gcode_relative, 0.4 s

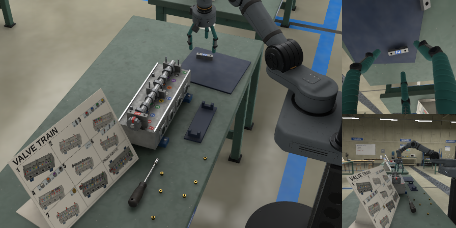R 583 -401 91, 1 -14 -99, 81 58 -8, 104. Base. Camera 58 1404 1320, 27 -70 -66, -93 -36 1

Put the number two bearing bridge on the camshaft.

G91 G1 X-2.5 Y-28.8 Z-23.3 A-0.2 B0.2 C0.4 S104.4
